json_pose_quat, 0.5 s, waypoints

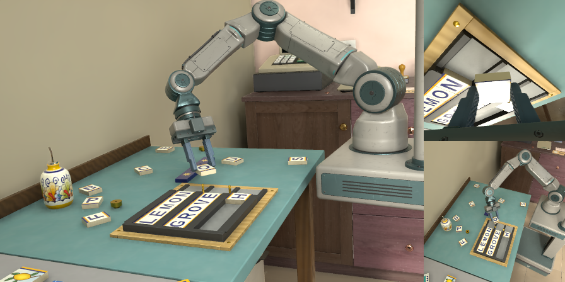R 421 347 72, -41 27 -87, -54 -84 -1, 41. Base. Camera -225 1309 398, 52 -82 -22, -85 -52 -8
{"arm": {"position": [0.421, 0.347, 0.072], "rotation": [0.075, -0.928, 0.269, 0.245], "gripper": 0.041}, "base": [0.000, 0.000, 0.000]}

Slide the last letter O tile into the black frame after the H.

{"arm": {"position": [0.310, 0.345, 0.061], "rotation": [-0.013, -0.966, -0.051, 0.255], "gripper": 0.031}}
